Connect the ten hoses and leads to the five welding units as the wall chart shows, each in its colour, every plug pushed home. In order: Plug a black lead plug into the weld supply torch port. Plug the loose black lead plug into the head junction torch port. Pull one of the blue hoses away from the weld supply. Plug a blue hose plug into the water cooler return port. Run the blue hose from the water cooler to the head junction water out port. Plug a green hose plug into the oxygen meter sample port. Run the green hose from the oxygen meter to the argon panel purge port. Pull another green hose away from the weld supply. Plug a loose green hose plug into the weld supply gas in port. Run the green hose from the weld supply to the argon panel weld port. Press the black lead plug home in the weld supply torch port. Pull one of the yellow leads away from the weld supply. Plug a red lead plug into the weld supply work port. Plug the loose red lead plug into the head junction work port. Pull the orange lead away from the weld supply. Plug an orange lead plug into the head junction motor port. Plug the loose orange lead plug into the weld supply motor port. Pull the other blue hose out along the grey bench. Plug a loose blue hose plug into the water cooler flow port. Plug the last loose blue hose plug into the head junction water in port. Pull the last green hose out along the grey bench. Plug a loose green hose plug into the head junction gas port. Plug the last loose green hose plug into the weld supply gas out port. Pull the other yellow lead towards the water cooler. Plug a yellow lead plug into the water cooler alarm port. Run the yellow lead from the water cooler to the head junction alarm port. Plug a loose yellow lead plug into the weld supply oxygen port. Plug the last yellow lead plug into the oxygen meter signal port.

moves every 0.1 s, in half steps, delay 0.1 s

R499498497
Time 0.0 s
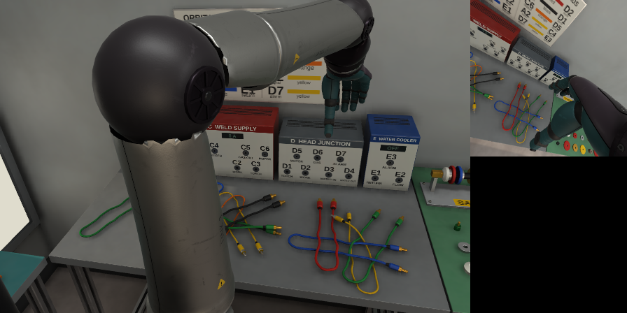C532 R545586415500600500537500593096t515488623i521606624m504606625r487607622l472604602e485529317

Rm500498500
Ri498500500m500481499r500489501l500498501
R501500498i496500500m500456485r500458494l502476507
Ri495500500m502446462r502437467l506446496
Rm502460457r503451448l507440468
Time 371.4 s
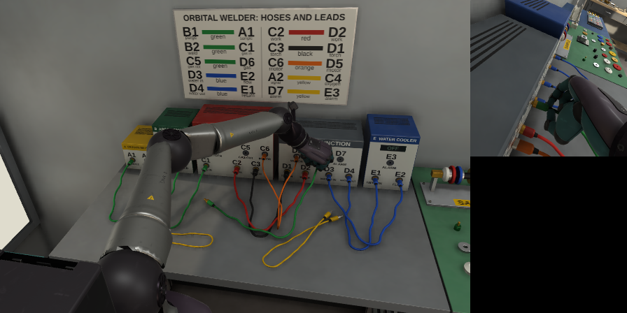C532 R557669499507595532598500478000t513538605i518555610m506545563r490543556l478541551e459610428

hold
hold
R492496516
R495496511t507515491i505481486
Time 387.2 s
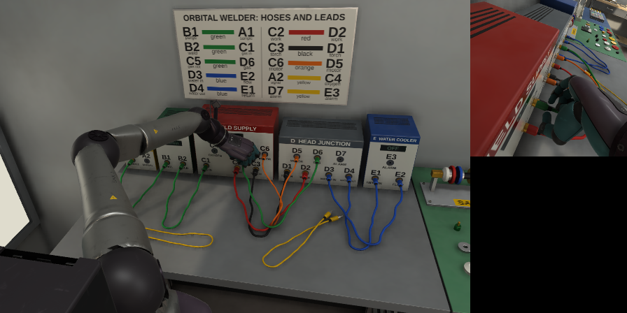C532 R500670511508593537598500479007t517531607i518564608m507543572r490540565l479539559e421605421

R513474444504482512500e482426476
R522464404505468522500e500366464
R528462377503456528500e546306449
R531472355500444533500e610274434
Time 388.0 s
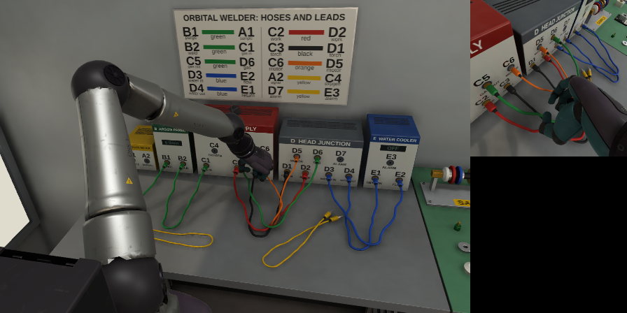C532 R506664480470590533595525518007t517531607i518563608m507543574r490540566l479539560e442560407

R525488342500414512500e671422382
R528490337503412502500e642444385
R529492332512410493500e620458387
R531500332519412486500
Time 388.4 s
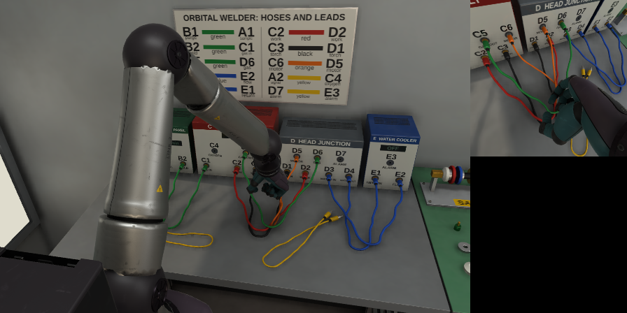C532 R509663455452587513576533556007t517531607i518563608m507543574r490540566l479539560e471545389

R531510336528418483500
R532528349533424483500
R532566382536432485500
R530600417537440488500
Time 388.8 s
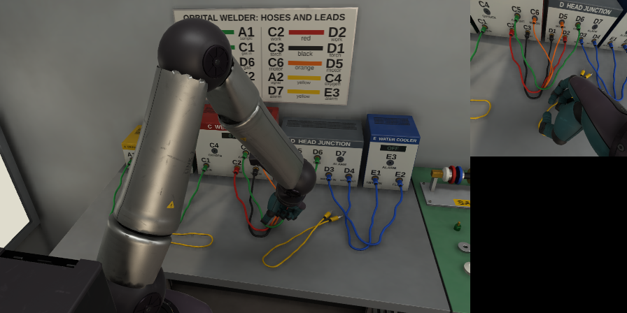C532 R514664428456590503544520587007t517531607i518563608m507543574r490540566l479539560e487541373

R525608452530454491500e629588501
R518592476520470494500
R509558489512484496500
hold
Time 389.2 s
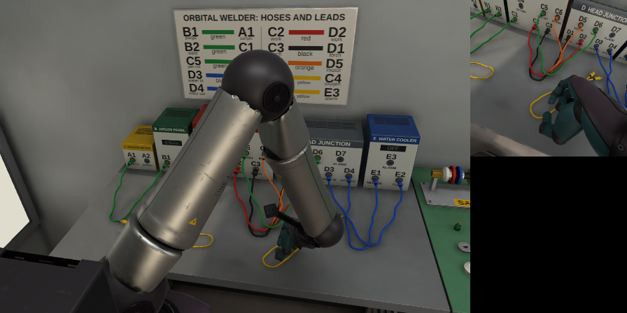C532 R519680418459591506519502598007t517531607i518563608m507543574r490540566l479539560e507553371

hold
hold
hold
hold
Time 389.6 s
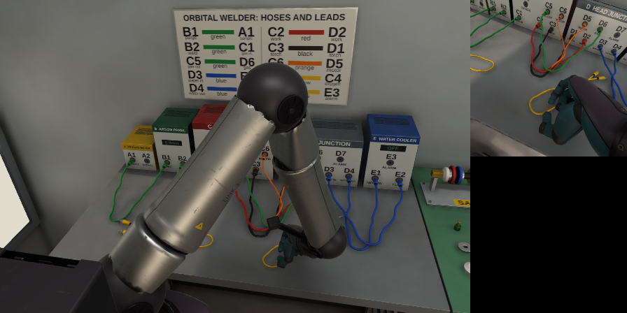C532 R520684418460591507516500599007t517531607i518563608m507543574r490540566l479539560e511556371

hold
hold
hold
R497500498
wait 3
R487510501
R476524504
R468538505
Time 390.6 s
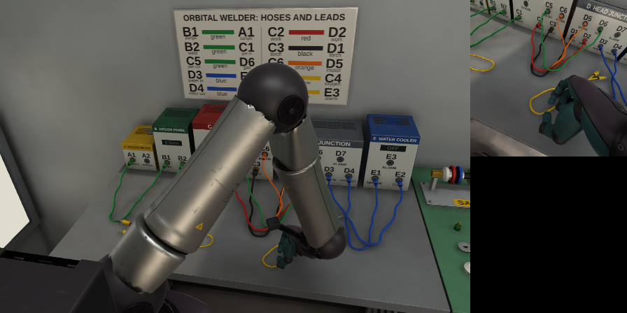C532 R519684418460591507516500599007t517531607i518563608m507543574r490540566l479539560e511556371

R469546504
R475548502
R486544500
R494530498
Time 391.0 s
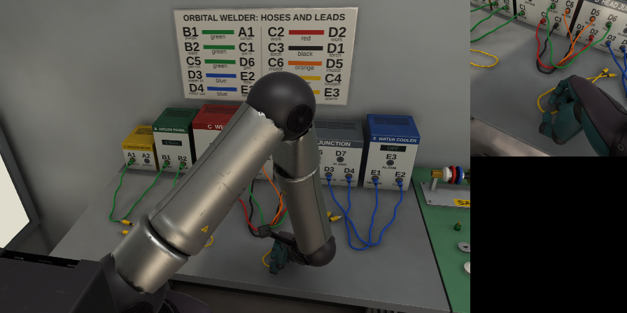C532 R514691418460591507516500599007t517531607i518563608m507543574r490540566l479539560e514561373

hold
hold
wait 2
Rt500504500i501495500
hold
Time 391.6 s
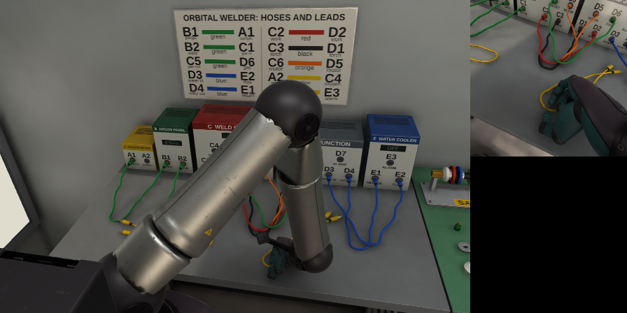C532 R514694418460591507516500599006t518531606i518563608m507543574r490540566l479539560e517564374

Ri500495500
Rt499502501i500496501
Ri500496501
Rt499497500i500496500
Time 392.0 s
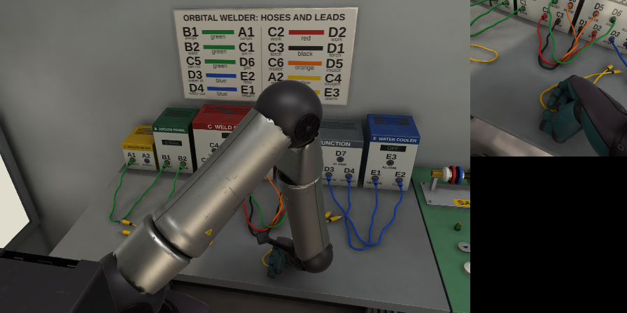C532 R514694418460591507516499599000t518535606i519557607m507543574r490540566l479539560e517564373

Ri501495500
Rt499501499i500498499l500500499
R497502498t500506498i501497497m500500497r500500497l500500498
Rt500509497i501495496l501500497
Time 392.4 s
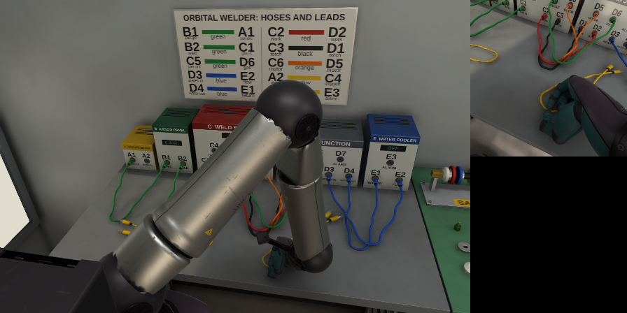C532 R514694419460591507516499599000t518534605i519552607m507543574r490540566l479539560e517564374

R498496499m500500497r500500497
R498488499i501495498m500500497r500500497l501501497
R498476499m500500497
R498458499t500504499i500496499m500500497r500500497l500500498
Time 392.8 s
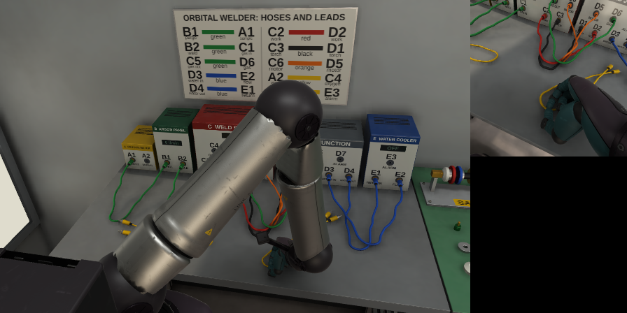C532 R514694418460591507516500599000t518538605i519552607m507543570r490540562l479539556e517563373

R498448499t500502499i500498499m500500497r500500497l500500498
R498444499t500503499i500497499m500500497r499501498
R498454499m500501498l500501499
R499470497r499502499l500501499
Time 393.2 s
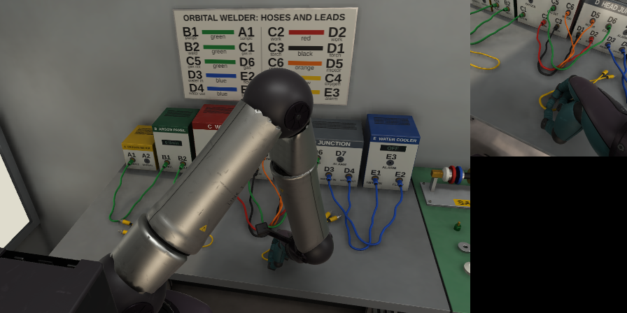C532 R514687419460591507516500599000t518538606i519552607m507543566r490540559l479540553e512558372

hold
hold
hold
R498498499
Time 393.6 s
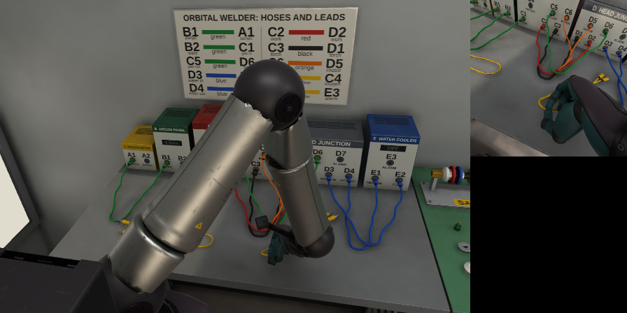C532 R514684418460591507516500599000t518538606i519551608m507544565r490542558l478541553e510555371

hold
R503488502t500505498i501495498
R511466509t500506497i501495497m500500499r500501499l500501499
R523436520m500501498
